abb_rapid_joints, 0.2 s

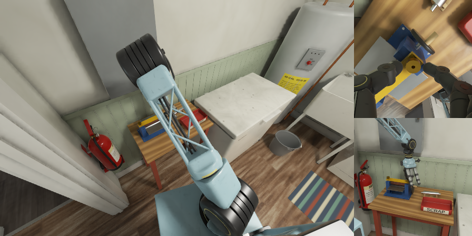R joints -30 46 -31 96 31 47 105, 759 103 162, 0 1 -100, -50 -87 0, 36, tips 0 -31 176, 30 122 159, 0 28 178, -30 122 159. Torso joints 567. Camera 16 183 917, 64 -18 -75, -27 -96 0
MoveAbsJ [-29.7,45.8,-30.8,96.1,30.8,46.8,105.1], vmax, fine, tool0;
g_MoveTo 35.7;
Set_thumb [0.0,-30.5,175.8];
Set_index [30.3,122.2,159.2];
Set_middle [0.0,28.4,178.1];
Set_ring [-30.3,122.2,159.3];
Set_torso [567.1];

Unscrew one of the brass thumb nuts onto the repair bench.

MoveAbsJ [-33.2,47.5,-36.1,96.1,36.0,48.4,124.8], vmax, fine, tool0;
g_MoveTo 35.9;
Set_thumb [0.0,-29.9,175.7];
Set_index [30.3,126.1,155.4];
Set_middle [0.0,29.0,177.9];
Set_ring [-30.3,126.0,155.4];
